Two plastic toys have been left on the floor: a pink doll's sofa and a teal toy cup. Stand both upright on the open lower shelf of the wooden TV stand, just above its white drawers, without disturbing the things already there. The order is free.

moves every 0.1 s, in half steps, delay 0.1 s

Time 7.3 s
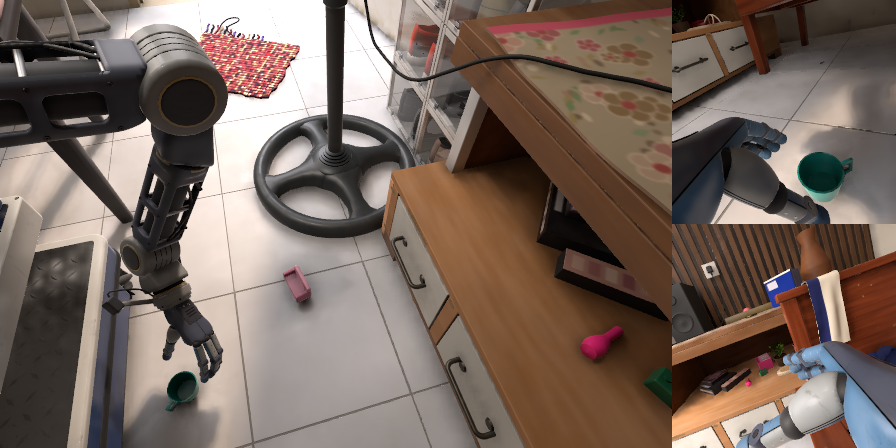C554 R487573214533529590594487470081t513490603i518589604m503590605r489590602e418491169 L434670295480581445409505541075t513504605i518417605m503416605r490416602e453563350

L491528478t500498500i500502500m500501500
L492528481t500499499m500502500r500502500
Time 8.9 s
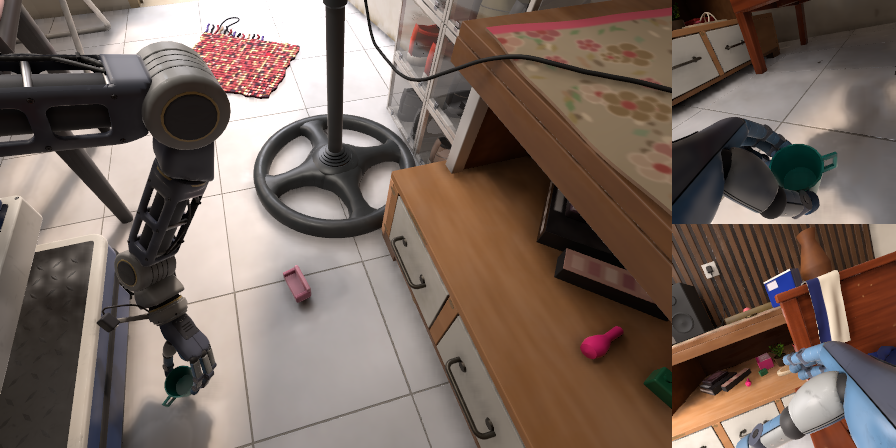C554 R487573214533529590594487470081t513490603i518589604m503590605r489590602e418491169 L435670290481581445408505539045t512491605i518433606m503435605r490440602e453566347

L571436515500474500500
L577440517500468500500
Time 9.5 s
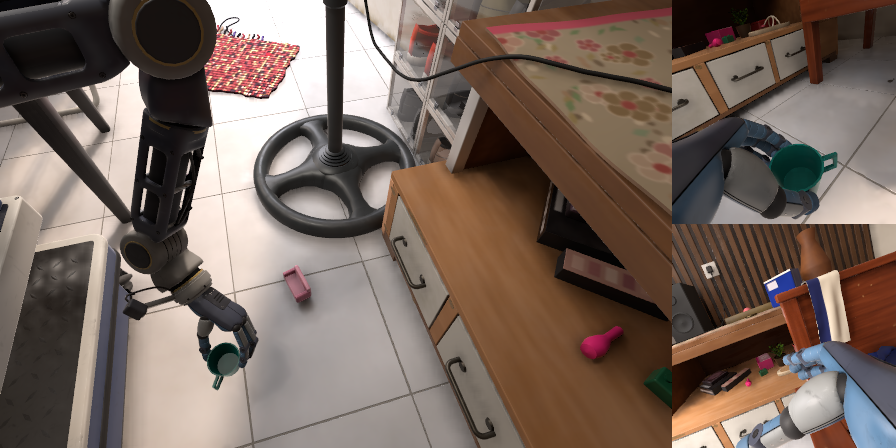C554 R487573214533529590594487470081t513490603i518589604m503590605r489590602e418491169 L461651295502581441400505503045t512491605i518433606m503435605r490441602e454542351

L588450518500464500500e505440484
L590452520501466498500
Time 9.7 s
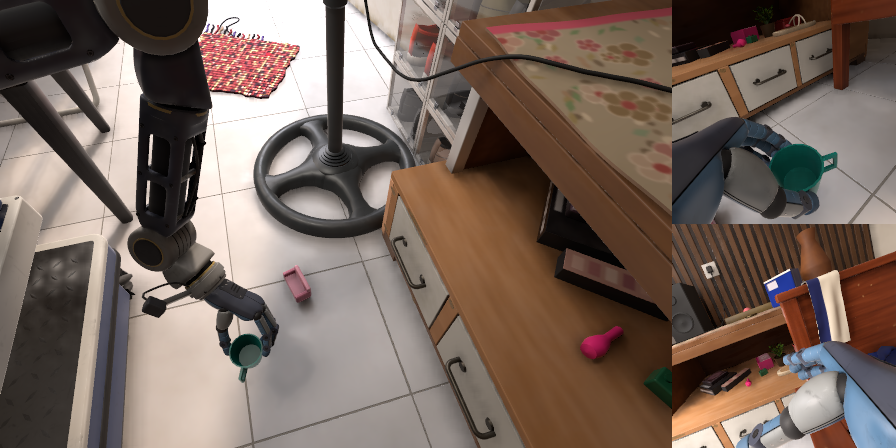C554 R487573214533529590594487470081t513490603i518589604m503590605r489590602e418491169 L468647297508581442400505493045t512491605i518433606m503435605r490441602e454538351

L590454520501468498500
L586454519500466500500
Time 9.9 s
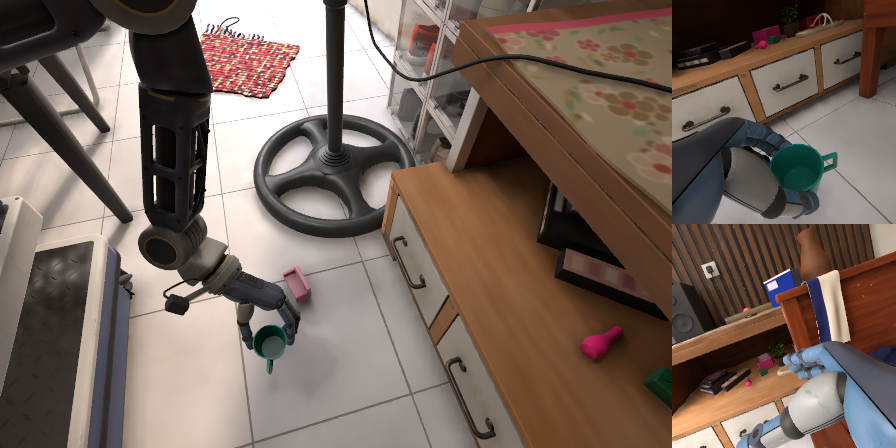C554 R487573214533529590594487470081t513490603i518589604m503590605r489590602e418491169 L478642299515581444402505481045t512491605i518433606m503435605r490441602e454532348

L581458515500464500500
L581458515501464498500t502493499i499506499
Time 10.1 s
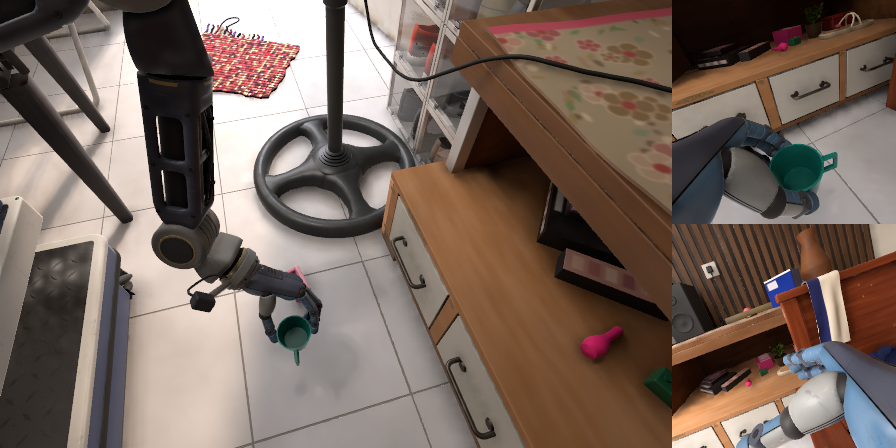C554 R487573214533529590594487470081t513490603i518589604m503590605r489590602e418491169 L488637301522581446405505469045t512491605i518433606m503435605r490441602e454527346

L582458516501464498500
L586456519500462500500
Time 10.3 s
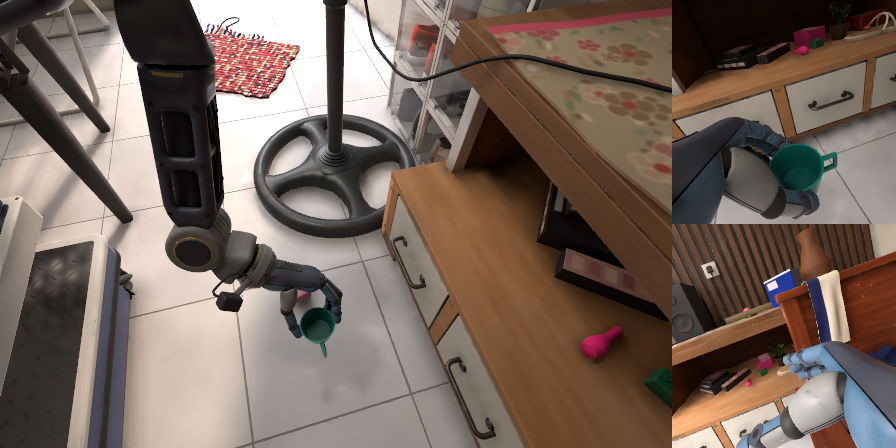C554 R487573214533529590594487470081t513490603i518589604m503590605r489590602e418491169 L497633303529581450410505457045t512491605i518433605m503435605r490441602e455523343

L587454517500462500500
L588452518500464500500
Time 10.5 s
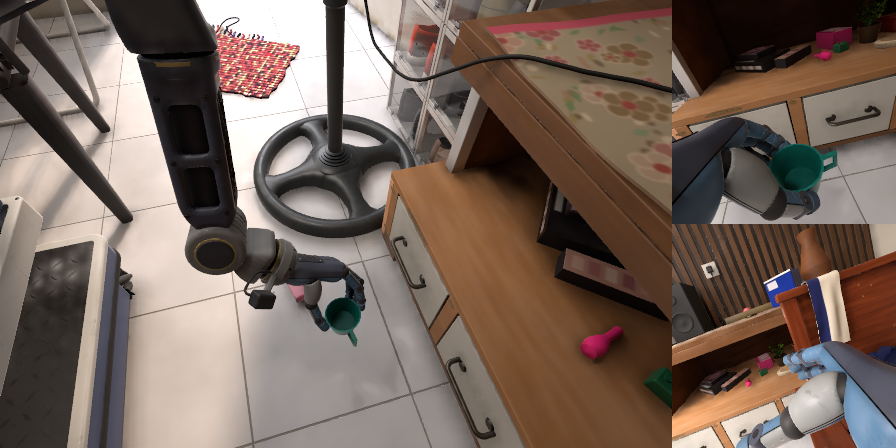C554 R487573214533529590594487470081t513490603i518589604m503590605r489590602e418491169 L506629305536581454417505444045t513492604i517433605m503436605r490441602e456518338

L591452518501466498500
L593452519501468498500
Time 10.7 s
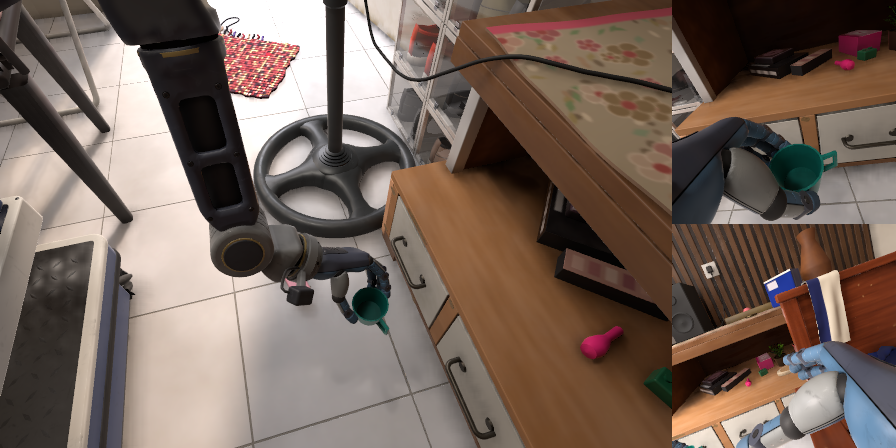C554 R487573214533529590594487470081t513490603i518589604m503590605r489590602e418491169 L516624307541581459425505434045t513492604i517433605m503436605r490441602e456514333

L591454518500472500500
L584456518500476500500t500492500m500502500
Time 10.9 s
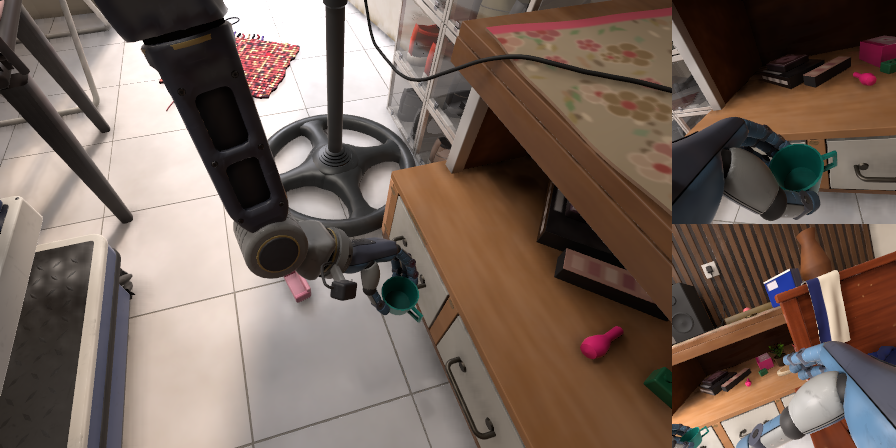C554 R487573214533529590594487470081t513490603i518589604m503590605r489590602e418491169 L526619309546581464433505426045t513492604i517433605m503436605r490441602e457511328

L575460516500480500500
L556468512501486498500
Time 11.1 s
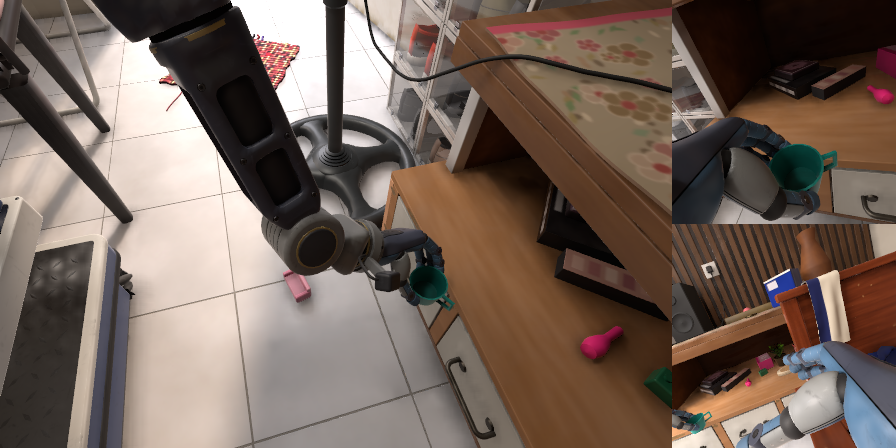C554 R487573214533529590594487470081t513490603i518589604m503590605r489590602e418491169 L537614311549581468440505420045t513492604i517433605m503436605r490441602e458509321

L537478507501490498500
L518488503
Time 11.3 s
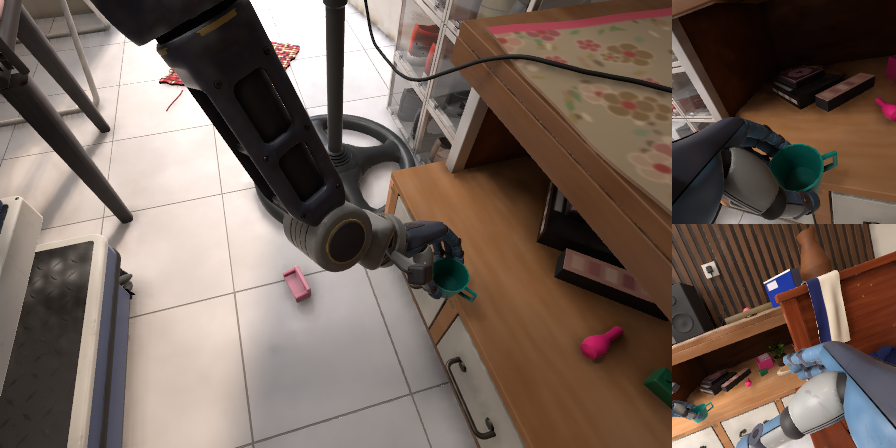C554 R487573214533529590594487470081t513490603i518589604m503590605r489590602e418491169 L541612312550581470443505418045t513492604i517433605m503436605r490441602e458509319

hold
L499498502
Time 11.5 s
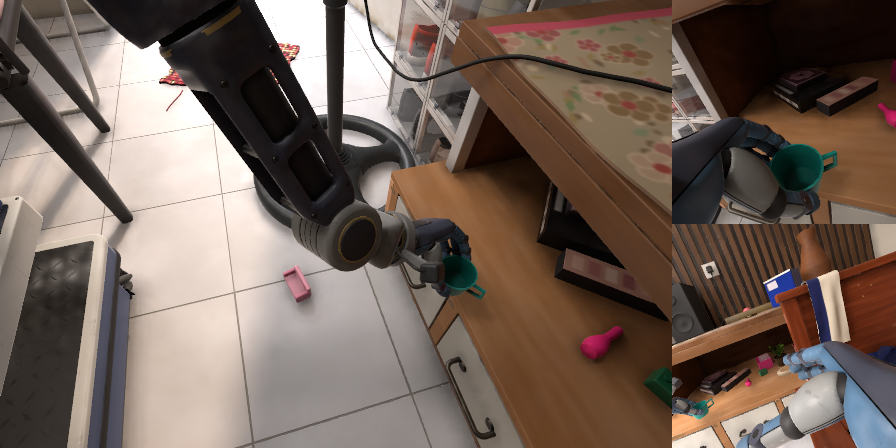C554 R487573214533529590594487470081t513490603i518589604m503590605r489590602e418491169 L542611312551581471444505417045t513492604i517433605m503436605r490441602e459509318

hold
Lt499492500
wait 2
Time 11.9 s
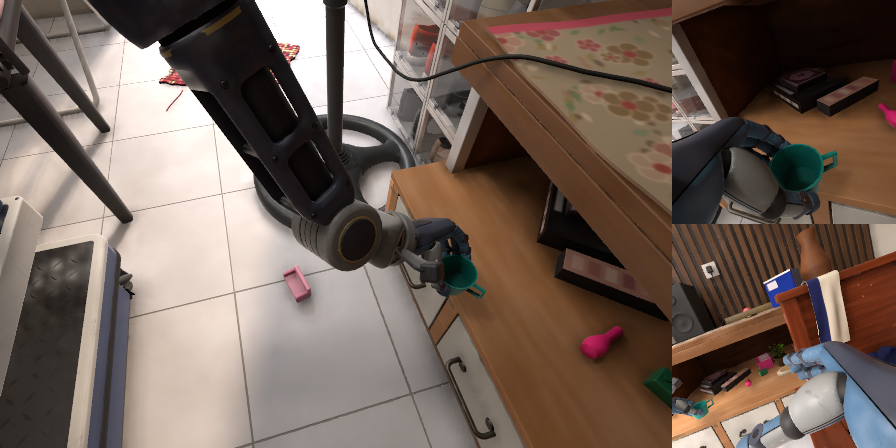C554 R487573214533529590594487470081t513490603i518589604m503590605r489590602e418491169 L542611312551581471444506417045t512492605i517433605m503436605r490441602e459509318

L497498500
hold
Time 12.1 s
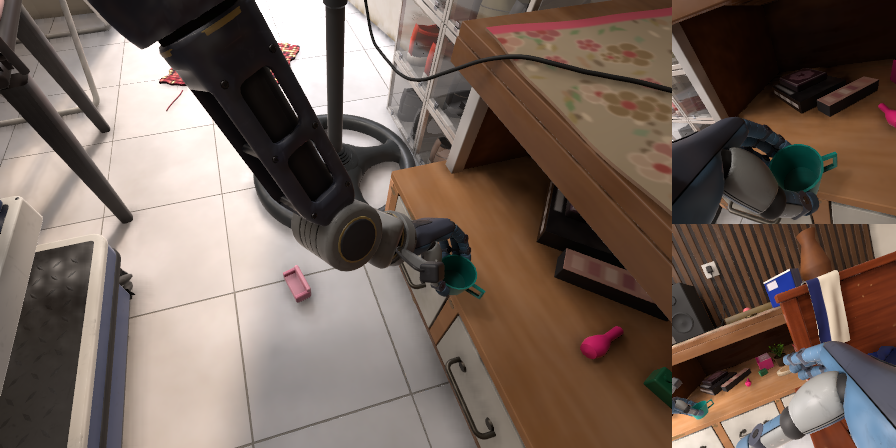C554 R487573214533529590594487470081t513490603i518589604m503590605r489590602e418491169 L542611312551581471444506417045t511492605i517433605m503436605r490441602e459509318

hold
hold
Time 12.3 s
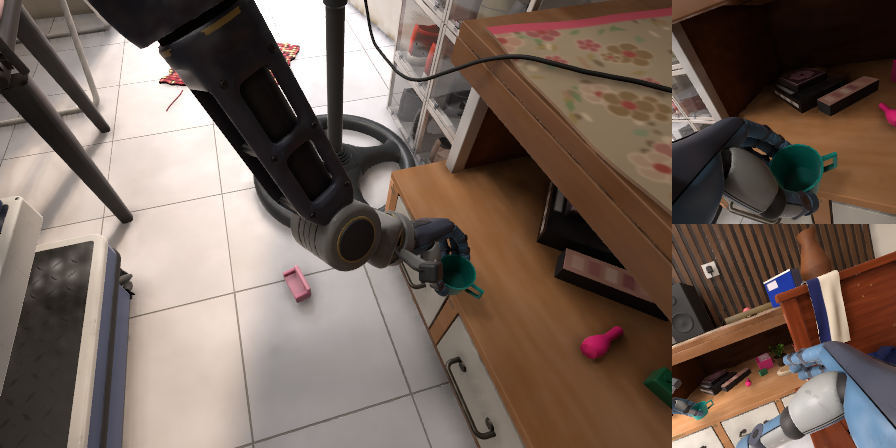C554 R487573214533529590594487470081t513490603i518589604m503590605r489590602e418491169 L542611312551581471444506417045t511492605i517433605m503436605r490441602e459509318

L514502501
L532506504
